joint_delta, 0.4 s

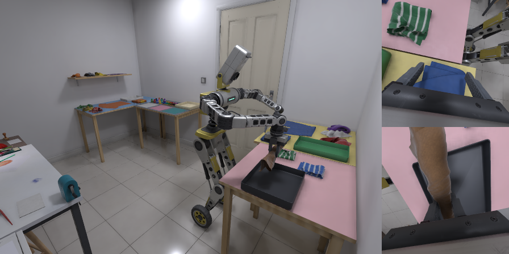R joints 83 38 -86 87 -96 89 -39, 498 -186 911, 0 0 -100, 100 -3 0, 27. L joints 11 83 -32 109 110 -62 -79, 335 310 850, 1 -55 -84, -100 -2 0, 100. Torso joints 402. Base. Camera 762 -1213 1429, -61 71 -34, 76 65 -2

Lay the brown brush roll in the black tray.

R492510501397495482400495 B500500500
